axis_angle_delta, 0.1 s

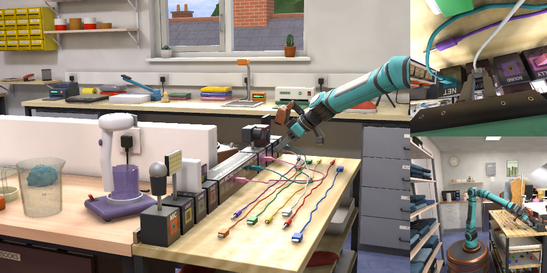R 768 -164 54, 67 25 -71, -35 94 0, 19. Base. Camera -343 1385 471, 68 -70 -19, -72 -69 -3

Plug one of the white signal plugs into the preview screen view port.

position: -0.1 -0.1 -0.1; rotation: 0.76 -0.54 0.37 0.1; gripper: 0.0
base: 0.0 0.0 0.0
